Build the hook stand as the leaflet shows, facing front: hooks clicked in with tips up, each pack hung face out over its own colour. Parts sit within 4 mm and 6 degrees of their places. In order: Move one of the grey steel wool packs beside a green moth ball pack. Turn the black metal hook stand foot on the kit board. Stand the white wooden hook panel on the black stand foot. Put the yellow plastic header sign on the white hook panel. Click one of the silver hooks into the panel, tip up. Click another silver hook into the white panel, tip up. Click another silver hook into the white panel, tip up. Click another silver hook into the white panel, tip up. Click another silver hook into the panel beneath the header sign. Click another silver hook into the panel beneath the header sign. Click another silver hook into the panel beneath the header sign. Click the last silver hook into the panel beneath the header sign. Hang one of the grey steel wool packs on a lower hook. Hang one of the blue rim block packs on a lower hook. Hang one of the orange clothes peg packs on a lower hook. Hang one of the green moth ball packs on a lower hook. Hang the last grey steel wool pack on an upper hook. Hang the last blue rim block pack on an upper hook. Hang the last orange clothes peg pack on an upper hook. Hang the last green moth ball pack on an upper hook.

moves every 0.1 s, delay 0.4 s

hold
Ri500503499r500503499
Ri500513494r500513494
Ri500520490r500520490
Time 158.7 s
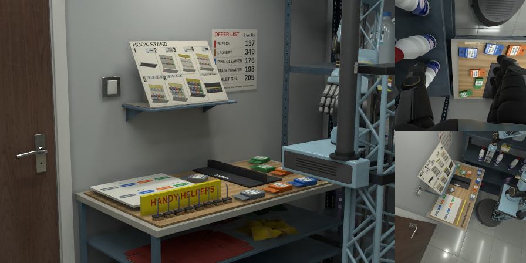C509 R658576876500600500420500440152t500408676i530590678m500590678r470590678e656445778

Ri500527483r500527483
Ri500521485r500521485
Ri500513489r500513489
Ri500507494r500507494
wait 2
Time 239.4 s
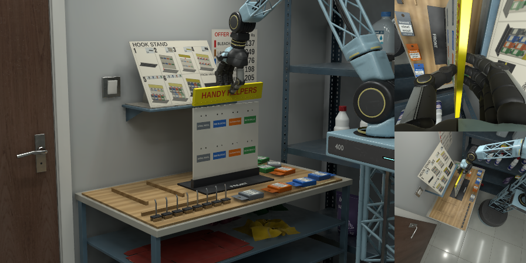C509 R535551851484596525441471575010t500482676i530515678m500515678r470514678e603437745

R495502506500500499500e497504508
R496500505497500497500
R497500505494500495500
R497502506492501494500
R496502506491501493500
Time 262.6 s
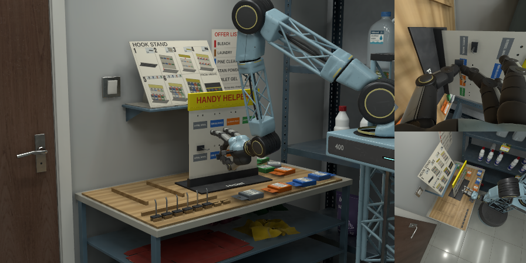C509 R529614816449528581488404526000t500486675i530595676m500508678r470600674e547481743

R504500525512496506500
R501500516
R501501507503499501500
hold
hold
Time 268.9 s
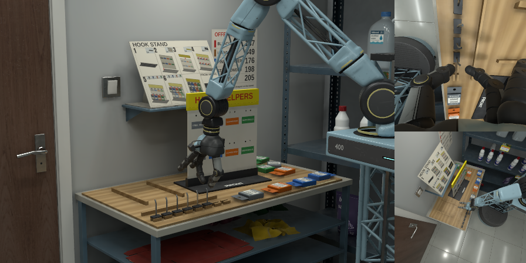C509 R511627766492599509438488577022t500476676i530623659m500521678r470625657e560457725

hold
R501509500
R501520500501500500500t500501500i500502498m500499500
R500530500t500505500m500495500
R499531499
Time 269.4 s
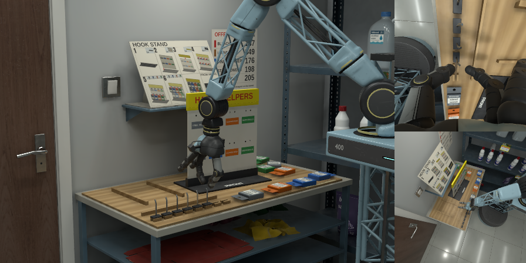C509 R511628767492599509438488577022t500476676i530623659m500521678r470625657e560457725

R500528500t500505500m500495500
R501522500t500505500m500495500
R500513500t500505500m500495500
Rt500505500m500495500
Rt500505500m500495500
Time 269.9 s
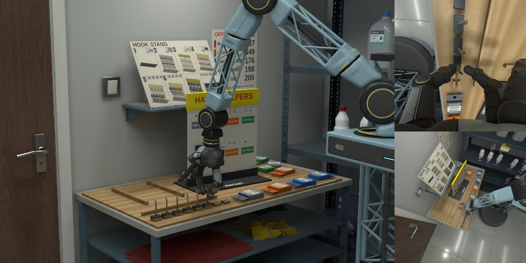C509 R511639766493599510438488577014t500480676i530622660m500517678r470625657e555464728

Rt500499500m500495500
Rt500502499m500498499
Rt500506498i500501499m500493497r500497503
Rt500510496i500497503m500489494r500493506
R500498500t500511496i500493506m500487494r500493506
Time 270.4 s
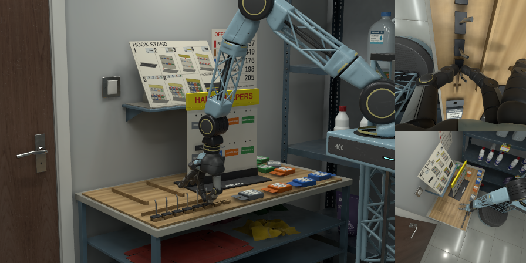C509 R511644766492599510438487577002t500485676i530622660m500511678r470625657e552468730

R500489501501500501500i500492506m500487494r500492506
R501479502502500502500i500492506r500492506
R503477505506501506500i500493505r500492506
R506482509510503511500i500493504r500492505
R508484514514505514500r500492505
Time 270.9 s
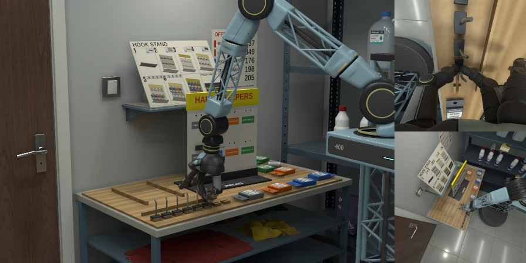C509 R511643766492599510438487577000t500486676i530617664m500509677r470618662e552468731

R511482520515505515500i500496502r500492505
R514480524516505515500i500493504r500492505
R516480530517506515500i500493504r500493504
R518480534517506514500
R520481536517506514500
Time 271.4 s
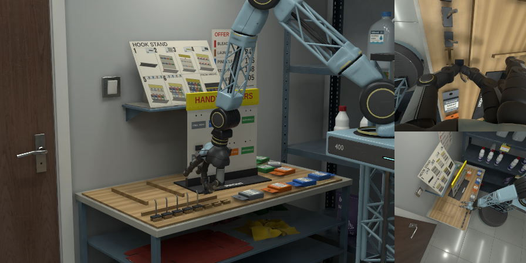C509 R513633772478594525445466576000t500487676i530606671m500509677r470606671e558460727

R522482540518506513500
R524483543519506512500i500498501r500498500e490515514
R524485545519506512500e486521518
R526486548519505511500r500498501
R527489549520504510500
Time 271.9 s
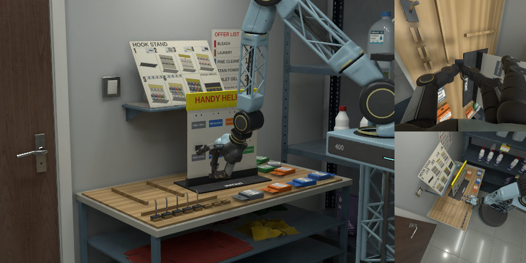C509 R522622788460575553464434567000t500487676i530599675m500509677r470599675e561457728

R527491550521503510500
R526494549521502510500
R526496549521501509500
R525498547522499509500
R523500545522498509500
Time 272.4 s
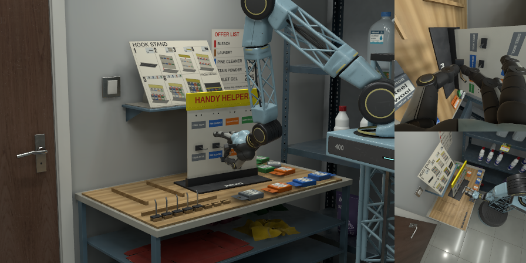C509 R534614812454546576483412544000t500487676i530597676m500509677r470596676e555467737

R520502541520496509500
R516502537519495509500
R512503534516495507500
R507503531512496505500
R503502520507498503500
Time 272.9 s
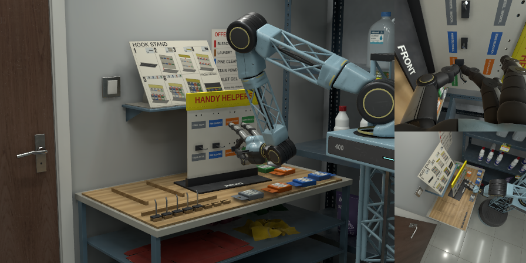C509 R546611835449510585498401510000t500487676i530597676m500509677r470596676e545494753

hold
hold
R500500500
hold
hold
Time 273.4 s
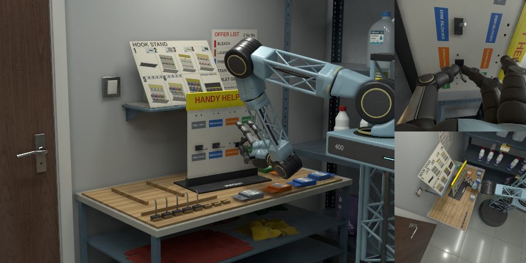C509 R550611848444488582507401490000t500487676i530597676m500509677r470596676e544516767

hold
hold
R500499500
hold
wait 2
R494500505500501500500
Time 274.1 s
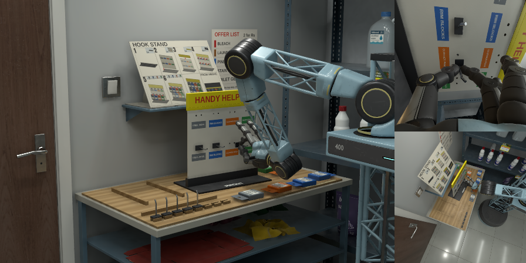C509 R550611849444487582507401490000t500487676i530597676m500509677r470596676e544516768

R488499510499503500500
R486499512499503500500
R490499511
R494500509500501499500
R494500509
R491500513
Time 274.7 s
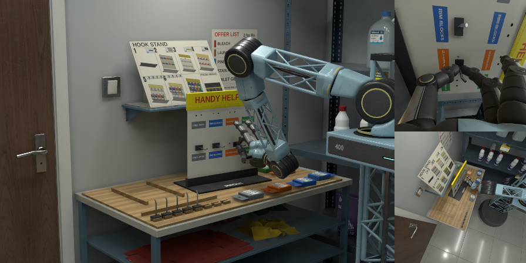C509 R547611851446488583507401490000t500487676i530597676m500509677r470596676e544515767

R488499517e504497505
R490498515
R493498510
hold
hold
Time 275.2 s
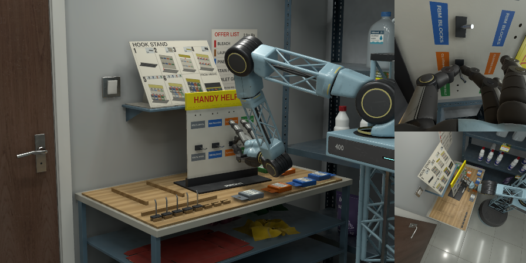C509 R543611857447488584506401490000t500487675i530597676m500509677r470596676e544514767

hold
hold
hold
hold
R495497505t500504499m500492498
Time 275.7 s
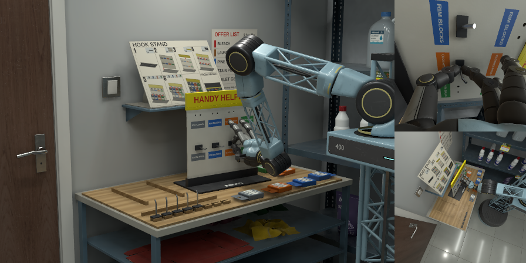C509 R543612857447489584506401491000t500488675i530597676m500510677r470596676e545513768

R498497501t500501500m500499500
R500498498t500499500m500501500
R503498494500500501500
R508498487498500499500t500500499m500501499
R513497481496500498500t500500499m500501500
R518497474494500496500t500497499i500502499m500506500r500502499
R520497469491501495500t500492500i500514492m500509501r500515492
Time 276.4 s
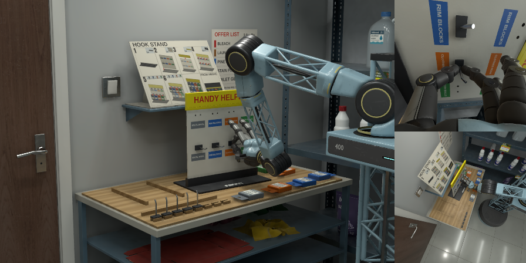C509 R543611857447489584506401491003t500486675i530597676m500511678r470596676e545513768

R514497468487503494500t500492500i500520487r500517490
R506498470483505493500t500494500i500519487r500516490
R498500471480506493500t500498500i500513490m500502500r500513490
R493502469478505492500i500509493r500512491
R488502465478504492500m500501500r500509493
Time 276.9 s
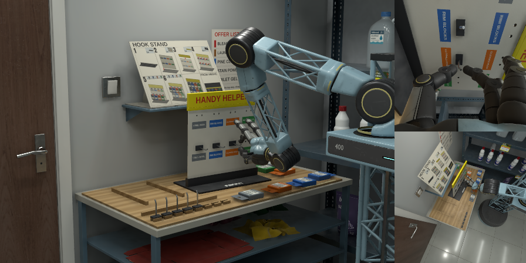C509 R551611845447501585500400501015t500479675i530605671m500518678r470604672e545506764

R484503461478503492500
R480504456477501492500i500501499
R476505452477499492500
R473506450478497491500r500501499
R470507448478496490500
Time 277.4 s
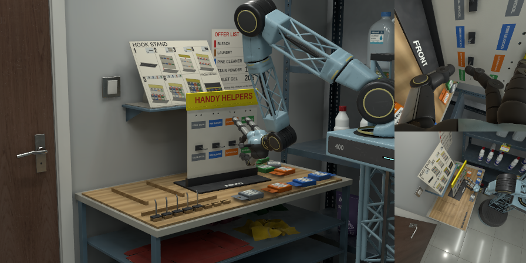C509 R548612830456536582490407535022t500476675i530624658m500521678r470624658e551480750

R467508447479495490500i500502498
R465507447480494490500r500502498
R464508447481492488500
R462509447481491487500
R461510448482491486500
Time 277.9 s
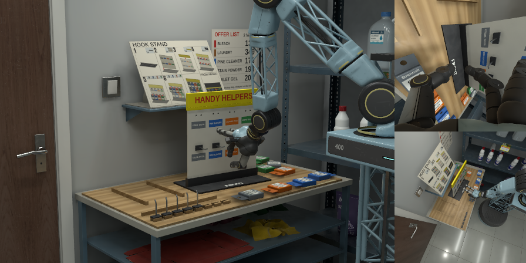C509 R535616805462569562476428566022t500476675i530623659m500521678r470623658e563458734

R461510450483491485500
R462509455484491484500
R466510460485491484500
R470511467488492487500
R476512474492494490500
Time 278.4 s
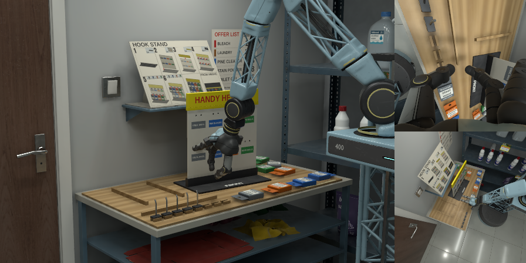C509 R519621780471589535457455578022t500476675i530623659m500521678r470623659e567451724

R486509485496497495500
R494504495498499498500
hold
R500499501
hold
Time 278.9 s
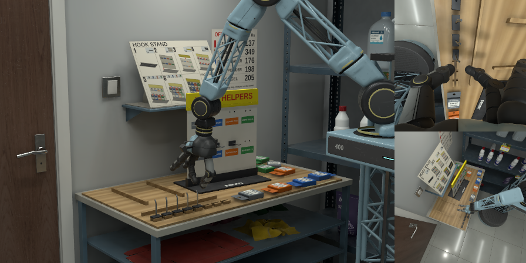C509 R503627760492599511438487577022t500476675i530623659m500521678r470623659e558458720

R500505500
R501514501
R500525501t500502500i500502498m500497500r500502498
R500531501t500504500m500495500
R500531501
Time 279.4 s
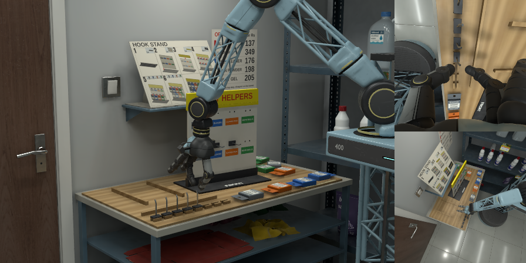C509 R502627759492599510438488577022t500476675i530623659m500521678r470623659e557459720

R500526500t500504500m500495500
R500517499t500504500m500495500
R500508499500499501500t500504500m500495500
Rt500504500m500495500
Rt500504500m500495500
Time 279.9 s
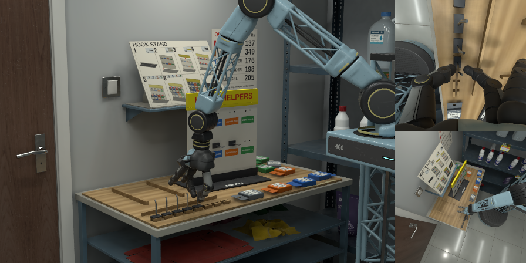C509 R502640760493599510438488577015t500479675i530622660m500517678r470622659e551467723

R500499501t500504500m500495500
Rt500499501m500499500
Rt500502499i500502498m500494497r500502498
Rt500506497i500498501m500489495r500498502
Rt500509496i500494505m500486494r500494505
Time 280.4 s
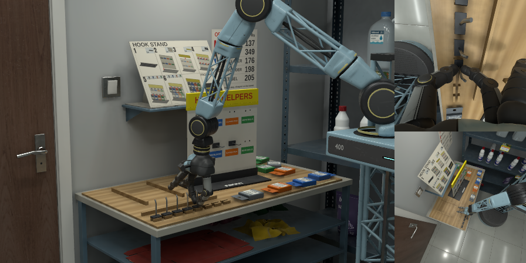C509 R502643759492599509437488577003t500484676i530622660m500510678r470622660e549470725

Ri500493506m500488494r500492506
R501494500t500509496i500494504m500487494r500492506
R502483501501499501500i500495503r500494504
R506478505505495504500i500495503
R512481511510488508500t500509497i500493504
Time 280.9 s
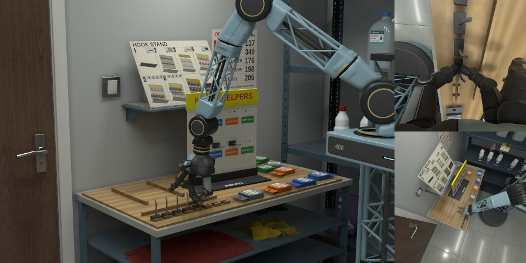C509 R502643759492599509437488577000t500485675i530616664m500508678r470619662e549470725

R519488518514483512500i500492505r500503498
R525490526516481514500
R532489535515483516500i500495503r500503498e520489528
R536488542513485517500e519494535
R538487545509489517500e515499536
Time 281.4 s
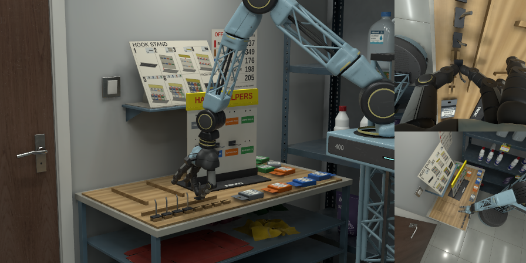C509 R504637762486598515433479571000t500485675i530607670m500508677r470605672e554464723

R537488545506493516500e514503540
R536488546504497516500
R538489551504501517500
R539488555504504517500
R539489555505507517500
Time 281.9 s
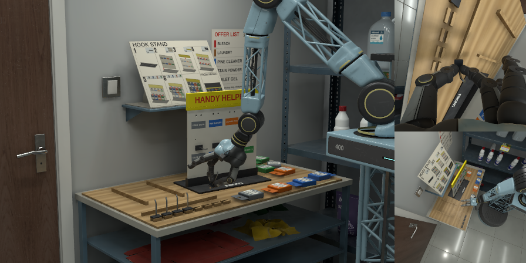C509 R521629781452583529428444541000t500485675i530600675m500508677r470604673e563459736

R537488556506509517500
R536489556508511518500
R534489557510513518500
R532490554512513517500
R529491551513512516500
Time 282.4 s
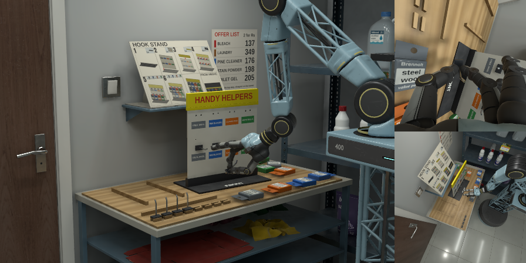C509 R539623806433564538448423538000t500485675i530600675m500508677r470604673e573464761

R526492547515512515500
R522494544517511514500
R518495539518510513500
R517496537519509512500
R516495536519510511500
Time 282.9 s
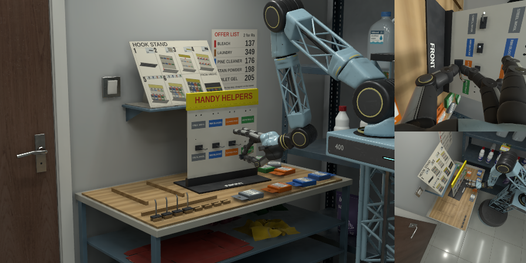C509 R555616833428535560480407530000t500485675i530600675m500508677r470604673e580477782

R514496534517511510500
R509496529513512507500
R507497523509510504500e505517510
R503498512505506502500e504508506
hold
